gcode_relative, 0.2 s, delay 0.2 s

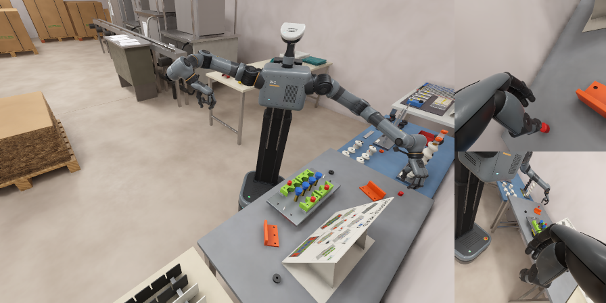R 448 -379 411, 1 0 -100, -8 100 0, 30, tips 17 24 124, 26 70 125, 6 70 124, -13 41 66. L 409 716 106, 1 -1 -100, -93 -36 0, 35, tips 17 -21 124, 26 -72 125, 6 -73 125, -13 -40 67. Base. Camera 1416 -26 898, -77 -19 -61, -25 97 2

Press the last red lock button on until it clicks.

T2 G91 G1 X-0.8 Y1.8 Z-18.5 A0.0 B0.0 C0.0 S35.2
